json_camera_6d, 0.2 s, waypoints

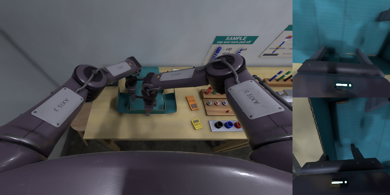R 10 81 787, -5 53 85, 2 -85 53, 61. L -89 -29 853, 0 53 85, -1 85 -53, 100. Base. Head 0 58. Camera 1526, 0 -53 -85
{"right": {"position": [0.010, 0.081, 0.787], "rotation": [-0.999, -0.039, -0.030, 0.017, -0.850, 0.527], "gripper": 0.061}, "left": {"position": [-0.089, -0.029, 0.853], "rotation": [1.000, 0.013, -0.005, -0.014, 0.847, -0.531], "gripper": 0.100}, "base": [0.000, 0.000, 0.000], "head": [0.001, 1.013]}

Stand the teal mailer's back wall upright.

{"right": {"position": [0.010, 0.085, 0.796], "rotation": [-0.999, -0.040, -0.034, 0.015, -0.841, 0.541], "gripper": 0.062}, "left": {"position": [-0.092, -0.049, 0.847], "rotation": [1.000, 0.014, -0.006, -0.015, 0.848, -0.529], "gripper": 0.100}, "base": [0.000, 0.000, 0.001], "head": [0.001, 1.013]}
